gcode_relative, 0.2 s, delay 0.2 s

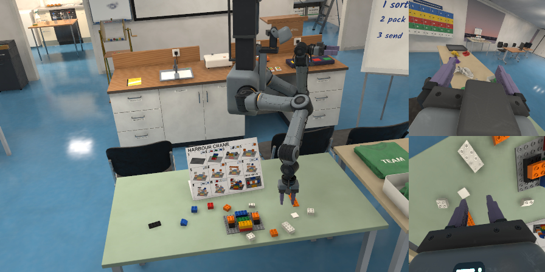R 322 -629 865, 0 -1 -100, -97 -22 0, 43. L 518 127 1421, 99 -15 2, -15 -99 3, 94. Base. Camera 351 -1975 2014, -27 82 -50, 96 28 -6

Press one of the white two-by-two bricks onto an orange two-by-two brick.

T1 G91 G1 X39.2 Y17.6 Z-13.4 A0.0 B0.1 C-2.7 S43.4
